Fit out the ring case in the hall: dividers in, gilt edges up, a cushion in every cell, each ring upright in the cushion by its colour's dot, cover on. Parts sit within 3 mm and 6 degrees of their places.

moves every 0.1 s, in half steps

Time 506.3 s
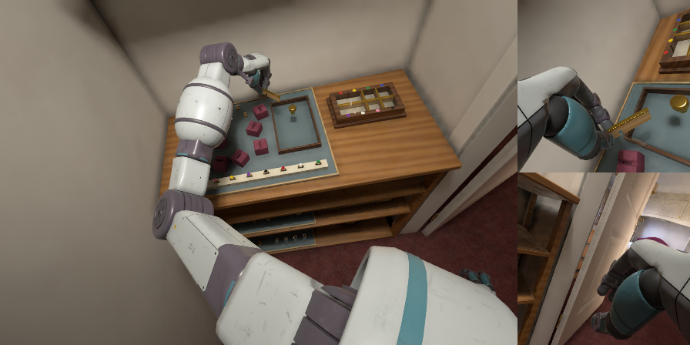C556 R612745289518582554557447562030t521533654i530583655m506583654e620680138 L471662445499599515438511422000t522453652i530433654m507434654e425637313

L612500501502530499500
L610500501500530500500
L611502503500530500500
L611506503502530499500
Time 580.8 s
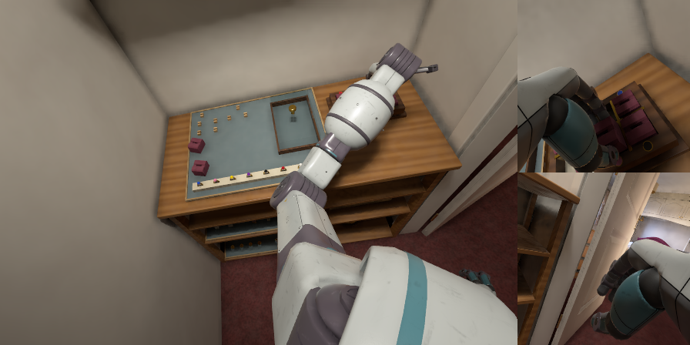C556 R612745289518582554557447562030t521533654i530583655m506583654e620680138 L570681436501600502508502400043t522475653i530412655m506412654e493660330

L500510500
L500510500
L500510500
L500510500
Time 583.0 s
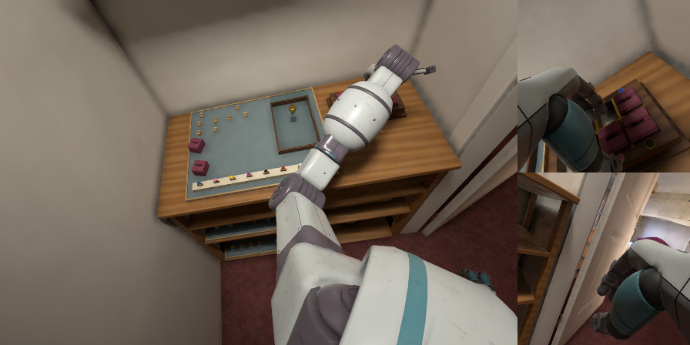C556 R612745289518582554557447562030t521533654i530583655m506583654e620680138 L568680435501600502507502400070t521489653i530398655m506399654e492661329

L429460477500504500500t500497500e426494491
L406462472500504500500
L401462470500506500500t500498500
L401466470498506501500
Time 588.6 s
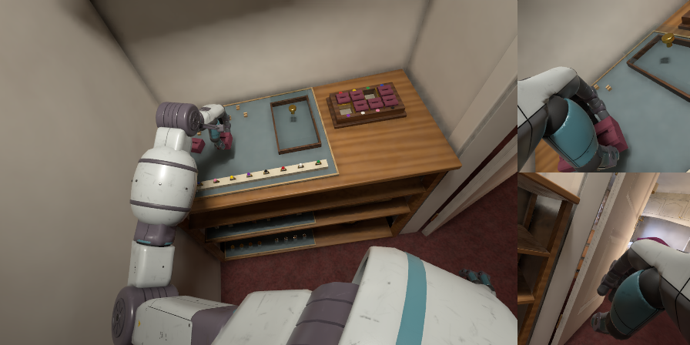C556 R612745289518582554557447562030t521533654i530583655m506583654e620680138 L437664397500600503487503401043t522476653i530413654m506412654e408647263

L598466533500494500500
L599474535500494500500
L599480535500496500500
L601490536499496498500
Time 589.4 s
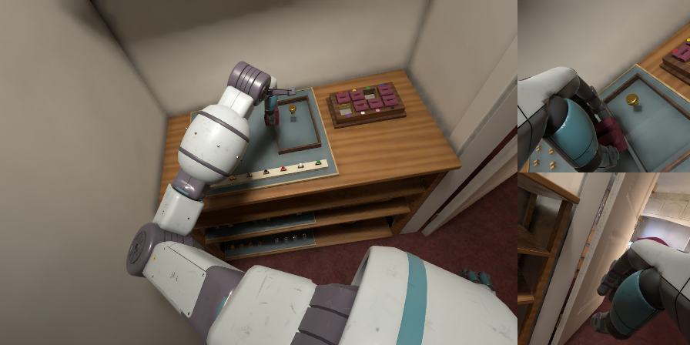C556 R612745289518582554557447562030t521533654i530583655m506583654e620680138 L480659412499600502495502400043t522476653i530413654m506412654e414640293

L603500535502496499500
L603504535499496498500
L601508536499496498500
L601512536502496499500
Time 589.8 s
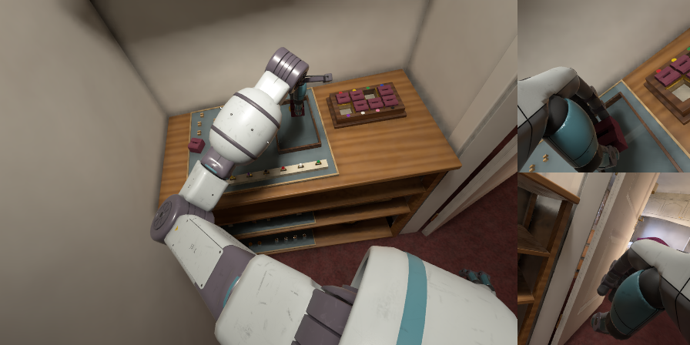C556 R612745289518582554557447562030t521533654i530583655m506583654e620680138 L502660420499600501499501400043t522476653i530413654m506412654e425640310

L601514534502494499500
L601520534502494499500
L601526534502494499500
L598536533500494500500
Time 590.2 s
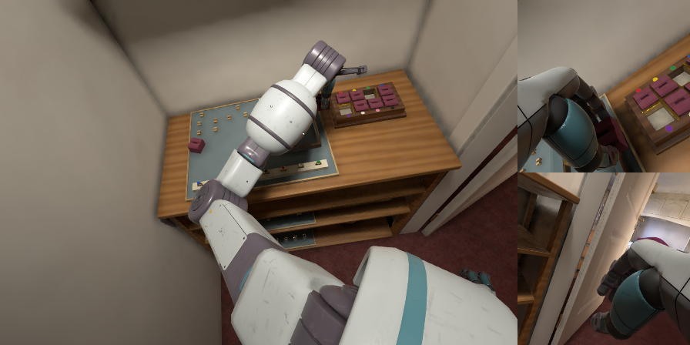C556 R612745289518582554557447562030t521533654i530583655m506583654e620680138 L523665427499600502503502400043t522476653i530413654m506412654e443647321

L595540532500494500500
L591542532502496499500
L583542529502496499500
L559540520
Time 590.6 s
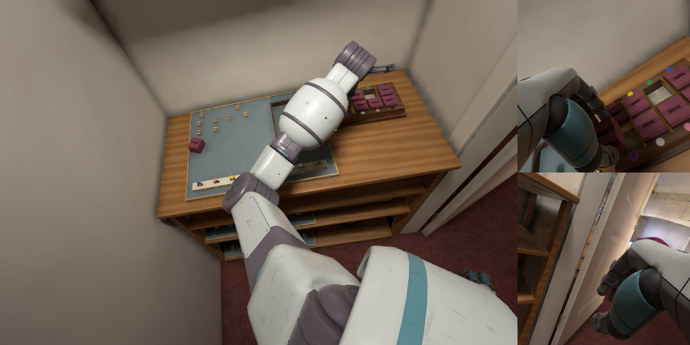C556 R612745289518582554557447562030t521533654i530583655m506583654e620680138 L542674433499600501507501400043t522476653i530413654m506412654e463652328

L533534510
L511520504
hold
hold
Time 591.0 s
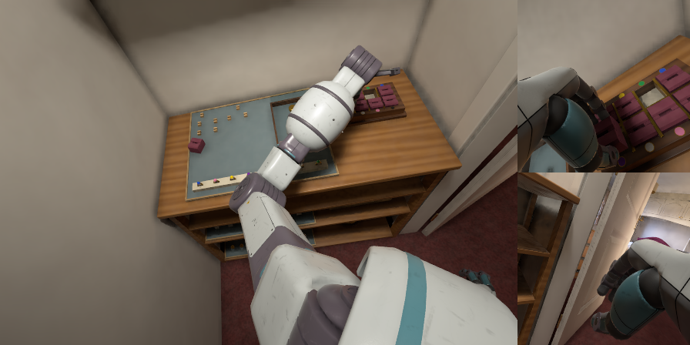C556 R612745289518582554557447562030t521533654i530583655m506583654e620680138 L544677434499600502507502400043t522476653i530413654m506412654e467654329

hold
hold
L498502501
L497506503500498500500
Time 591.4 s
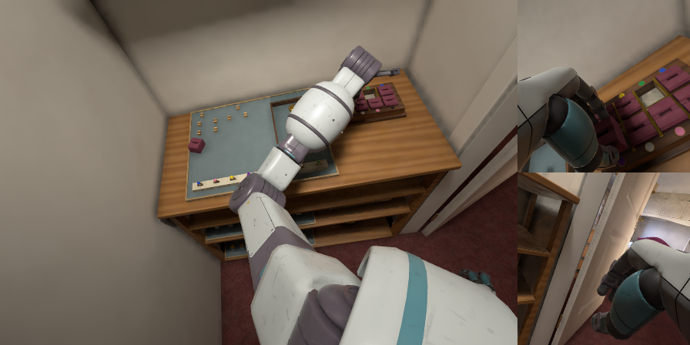C556 R612745289518582554557447562030t521533654i530583655m506583654e620680138 L544678434499600502507502400043t522476653i530413654m506412654e467654328

L497508503
L501508502
L500510500
L500510500
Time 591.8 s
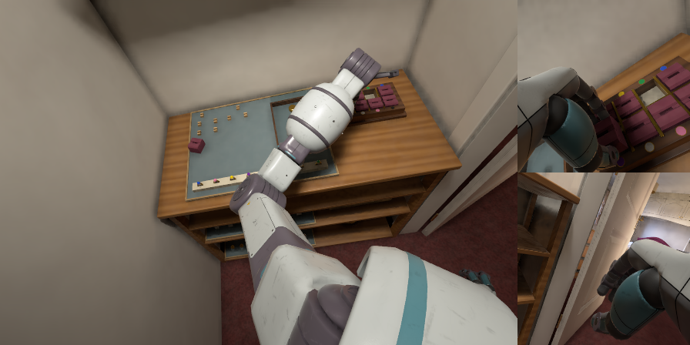C556 R612745289518582554557447562030t521533654i530583655m506583654e620680138 L544680435499600502508502400043t522476653i530413654m506412654e467655328

L500510500
L500510500
L499510498
L499510498
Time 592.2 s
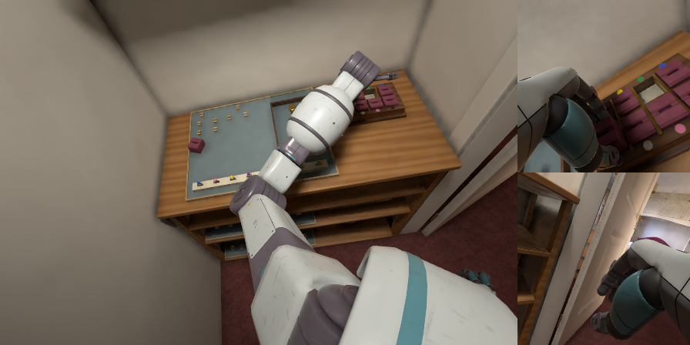C556 R612745289518582554557447562030t521533654i530583655m506583654e620680138 L544682434499600502508502400043t522476653i530413654m506412654e467656327

L500510500
L500510500
L500510500
L500510500
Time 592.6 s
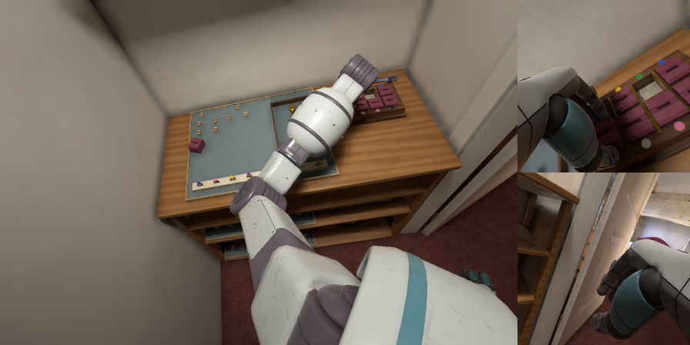C556 R612745289518582554557447562030t521533654i530583655m506583654e620680138 L544684434499600502508502400043t522476653i530413654m506412654e467656327

hold
Lm501505499
hold
hold
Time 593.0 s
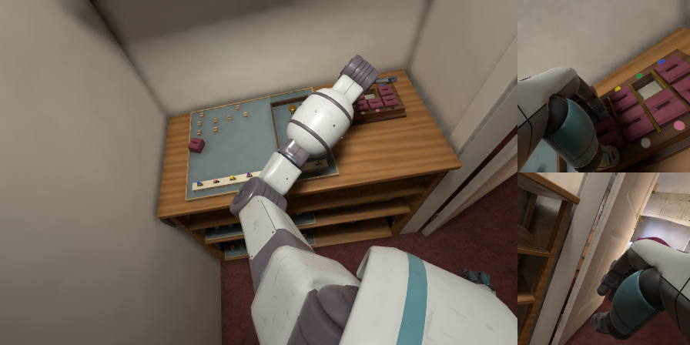C556 R612745289518582554557447562030t521533654i530583655m506583654e620680138 L544684434499600502508502400043t522476653i530413654m506412654e467656327

Lt500490499i500506499m500503500
Lt500501500i499500500m499500500
Li500499500
Li500499500m500499500
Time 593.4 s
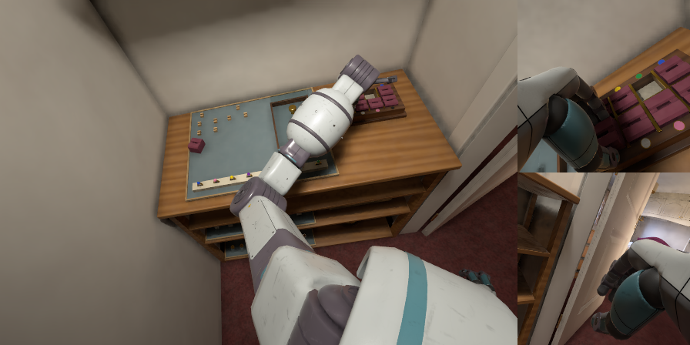C556 R612745289518582554557447562030t521533654i530583655m506583654e620680138 L544684434499600502508502400046t522478653i530412654m506411654e467656327

Lt501500500i500499500m500499500
Li500498500m500498500
Lt500504500i500494500m500494500
L498498501t500508500i500487500m500488500
L494478501498502501500t499509500i500483500m500485500
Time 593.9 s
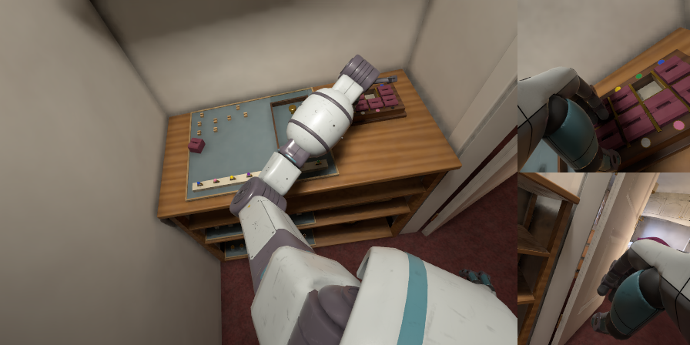C556 R612745289518582554557447562030t521533654i530583655m506583654e620680138 L544683434499600502507502400059t522484653i530406654m506403654e467656327

L482458499t500504500i500483500m500487500
L449454494500504500500i500495500m500496500
L415464485500506500500t500499500i500503500m500502500
L394466484500508500500m500504500e400468472
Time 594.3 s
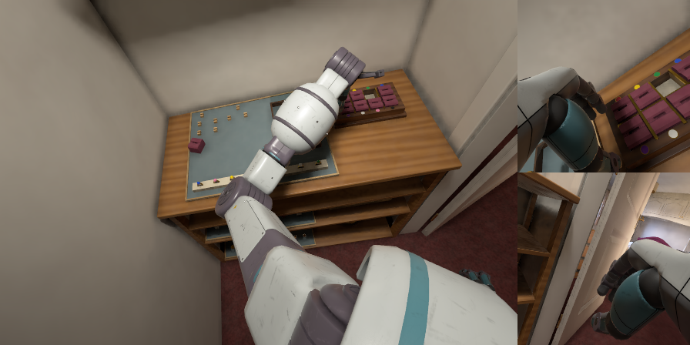C556 R612745289518582554557447562030t521533654i530583655m506583654e620680138 L531675433499600502504502400069t522486653i530397654m506396654e458653325

L390466483500510500500i500503500e397460469
L390472483500510500500
L390480483499508498500
L390484483499508498500
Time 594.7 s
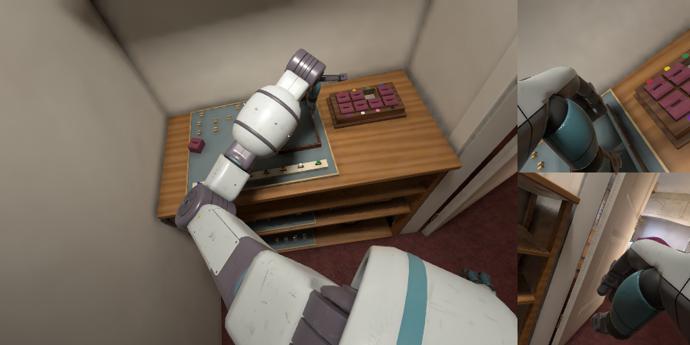C556 R612745289517582554557447562030t521533654i530583655m506583654e620680138 L507669429499600503497503400067t521486653i530398654m506398654e437645318

L388488484500508500500
L388492484498508501500
L388494484498506501500
L388496484500506500500
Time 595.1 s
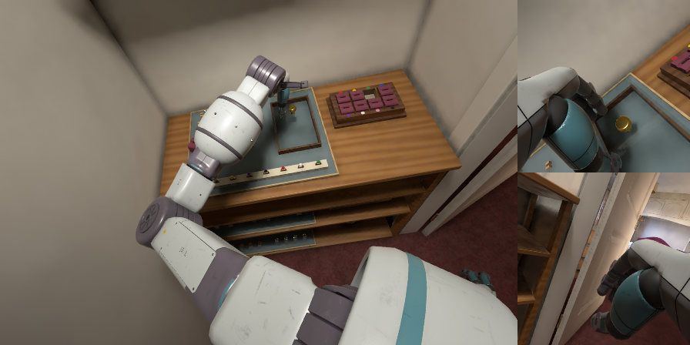C556 R612745289517582554557447562030t521533654i530583655m506583654e621680138 L484667426499600503492503400067t521486653i530398654m506398654e419636307

L388500484500508500500
L387502482499508498500
L386500485500508500500
L386504485500508500500
